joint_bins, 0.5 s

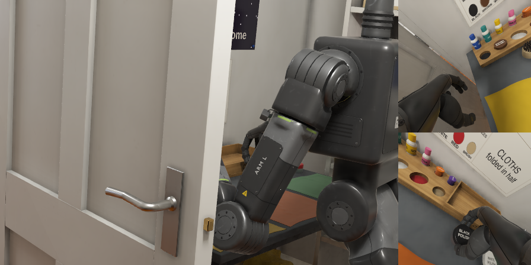R joints 28 63 -42 113 34 -65 54, 451 -337 64, 0 0 -100, 99 -15 0, 46, tips 15 15 124, 24 74 126, 6 76 125, -10 41 56, -22 42 51. L joints 12 18 -10 127 9 -98 22, 417 220 102, 0 0 -100, -100 -7 0, 57, tips 15 -11 124, 24 -83 125, 6 -83 126, -10 -40 66, -21 -39 60. Torso joints 350. Base. Camera -520 1343 537, 57 -80 -20, -80 -59 8

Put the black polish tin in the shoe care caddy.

153 90 117 124 123 104 111 82 128 128 128 128 128 128 128 128 128 128 130 127 128 128 128 128 128 128 128 128 128 128 151 128 128 128 128 128 128 128 128 128 128 128 128 128 128 128 128 128 128 128
